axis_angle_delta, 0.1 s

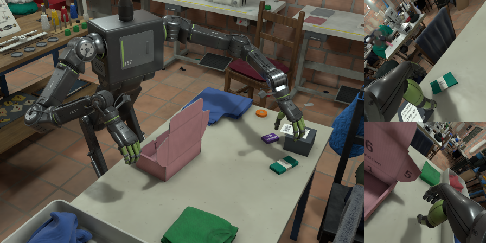R 435 -252 168, -1 -1 -100, 97 25 -1, 45, tips 15 17 124, 21 77 125, 4 77 125, -13 77 122, -28 79 110. L 662 352 149, -1 -1 -100, -100 -2 1, 83, tips 15 2 124, 21 -96 126, 4 -95 125, -13 -97 122, -27 -93 108. Base. Camera 1454 -815 1059, -66 52 -54, 61 79 2

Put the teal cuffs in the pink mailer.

right position: 0.0 -0.1 0.0; gripper: 4.5; thumb: 0.0 0.0 0.0; index: 0.0 -0.1 0.0; middle: 0.0 0.0 0.0; little: 0.0 0.0 0.0
left position: 0.0 0.0 0.1; rotation: 0.79 -0.57 0.23 0.2; gripper: 8.3; thumb: 0.0 0.0 0.0; index: 0.0 0.1 0.0; middle: 0.0 0.0 0.0; ring: 0.0 0.0 0.0; little: -0.1 -0.3 -0.1
base: 1.1 1.9 -2.3
